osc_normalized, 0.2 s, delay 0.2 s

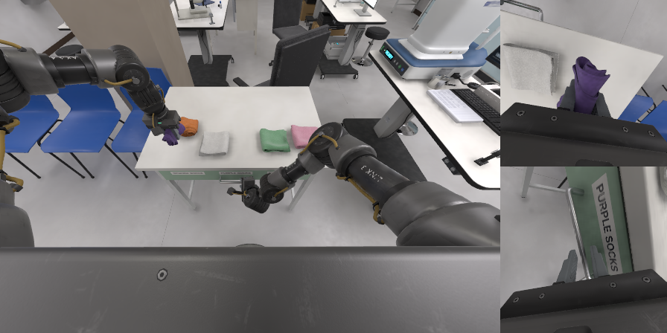R 481 37 713, 69 31 -66, 69 -1 72, 25. L 586 311 926, 9 0 -100, -1 100 0, 24. Base. Camera 120 0 1435, 53 0 -85, 0 -100 0

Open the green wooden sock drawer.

[0.020, 0.011, -0.022, 0.000, 0.000, 0.000, 0.55, 0.000, 0.000, 0.000, 0.000, 0.000, 0.000, 0.63, 0.000, 0.000, 0.000]
